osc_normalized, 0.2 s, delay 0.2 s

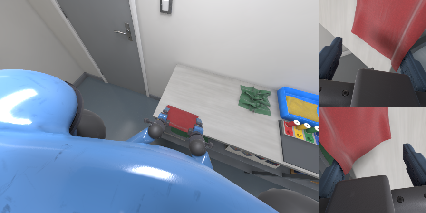R 380 -116 872, 72 -1 -70, 70 -1 72, 94. L 382 95 871, 72 -1 -70, -70 1 -72, 94. Base. Camera 91 23 1564, 44 17 -88, 36 -93 0

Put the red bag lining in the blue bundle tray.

[-0.009, 0.003, -0.006, 0.000, 0.000, 0.000, -0.15, -0.008, 0.003, -0.006, 0.000, 0.000, 0.000, -0.15, 0.000, 0.000, 0.000]
